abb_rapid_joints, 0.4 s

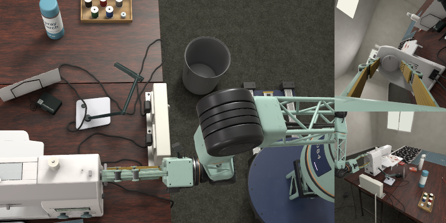R joints -8 61 135 8 -105 -106, 870 69 226, 100 0 0, 0 -31 -95, 82. Torso joints 144. Camera 843 383 1566, -11 -35 -93, -99 7 9
MoveAbsJ [-8.0,60.6,134.8,8.4,-105.3,-105.8], vmax, fine, tool0;
g_MoveTo 82.2;
Set_torso [143.7];

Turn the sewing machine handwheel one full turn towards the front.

MoveAbsJ [-8.0,60.6,134.8,8.4,-105.3,-105.7], vmax, fine, tool0;
g_MoveTo 43.1;
